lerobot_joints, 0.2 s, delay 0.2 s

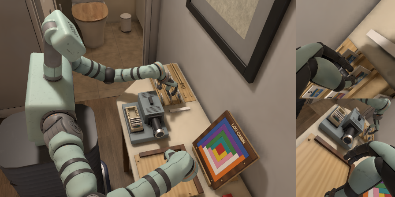R joints 47 99 -38 105 155 -77 -45, 442 -350 172, 0 0 -100, 18 98 0, 68, tips 13 -1 104, 18 80 105, 4 79 105. L joints 52 20 -18 88 46 -103 62, 636 140 57, 0 0 -100, -100 1 0, 7, tips 13 -29 104, 18 -50 105, 4 -47 105. Torso joints 178. Base. Camera 206 -782 1013, 22 67 -71, 96 -26 5
{"right_j1.pos": 47.5, "right_j2.pos": 99.1, "right_j3.pos": -38.0, "right_j4.pos": 104.6, "right_j5.pos": 154.7, "right_j6.pos": -77.3, "right_j7.pos": -45.4, "right_grip.pos": 85, "right_thumb_x.pos": 12.7, "right_thumb_y.pos": -1.0, "right_thumb_z.pos": 104.3, "right_index_x.pos": 17.8, "right_index_y.pos": 80.0, "right_index_z.pos": 105.5, "right_middle_x.pos": 3.7, "right_middle_y.pos": 79.5, "right_middle_z.pos": 105.4, "left_j1.pos": 52.4, "left_j2.pos": 19.9, "left_j3.pos": -17.8, "left_j4.pos": 87.7, "left_j5.pos": 46.1, "left_j6.pos": -102.9, "left_j7.pos": 61.9, "left_grip.pos": 8, "left_thumb_x.pos": 13.1, "left_thumb_y.pos": -29.0, "left_thumb_z.pos": 104.2, "left_index_x.pos": 17.9, "left_index_y.pos": -49.8, "left_index_z.pos": 105.0, "left_middle_x.pos": 3.9, "left_middle_y.pos": -46.8, "left_middle_z.pos": 105.4, "t1.pos": 177.7, "forward.pos": 0.0, "left.pos": 0.0, "turn_left.pos": 0.0}

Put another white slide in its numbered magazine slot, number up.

{"right_j1.pos": 47.4, "right_j2.pos": 99.1, "right_j3.pos": -38.0, "right_j4.pos": 104.6, "right_j5.pos": 154.7, "right_j6.pos": -77.3, "right_j7.pos": -45.5, "right_grip.pos": 85, "right_thumb_x.pos": 12.4, "right_thumb_y.pos": -1.9, "right_thumb_z.pos": 105.1, "right_index_x.pos": 17.9, "right_index_y.pos": 80.4, "right_index_z.pos": 105.5, "right_middle_x.pos": 3.7, "right_middle_y.pos": 79.4, "right_middle_z.pos": 105.5, "left_j1.pos": 53.6, "left_j2.pos": 19.7, "left_j3.pos": -16.6, "left_j4.pos": 88.8, "left_j5.pos": 47.8, "left_j6.pos": -106.3, "left_j7.pos": 62.8, "left_grip.pos": 0, "left_thumb_x.pos": 12.4, "left_thumb_y.pos": -29.5, "left_thumb_z.pos": 104.4, "left_index_x.pos": 17.9, "left_index_y.pos": -43.3, "left_index_z.pos": 105.1, "left_middle_x.pos": 3.9, "left_middle_y.pos": -44.5, "left_middle_z.pos": 104.8, "t1.pos": 177.7, "forward.pos": 0.0, "left.pos": 0.0, "turn_left.pos": 0.0}
